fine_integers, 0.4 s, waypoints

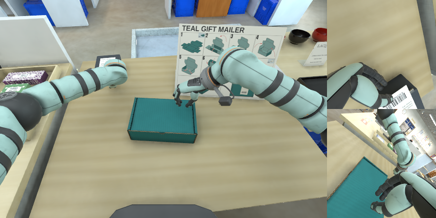R 473 -69 146, 0 6 -100, 29 95 6, 13, tips 13 27 105, 18 52 105, 3 52 106. L 704 262 73, 87 48 -16, 17 2 99, 19, tips 13 -23 105, 18 -55 105, 4 -56 105. Base. Head 0 45. Camera 148 0 547, 60 0 -80, 0 -100 0
47291,-6856,14583,-4644,-30984,-987,1314,1275,2661,10456,1801,5228,10501,336,5241,10551,70418,26190,7264,10790,16956,15003,1948,1284,-2343,10459,1791,-5535,10540,355,-5567,10541,0,0,0,5,7803

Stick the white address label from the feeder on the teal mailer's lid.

49788,-9996,13792,-342,-32258,23,1296,1252,2635,10403,1804,5239,10501,337,5262,10561,70399,26170,7285,10786,16963,15001,1999,1296,-2287,10508,1793,-5532,10542,357,-5581,10547,-2,0,2,8,7799
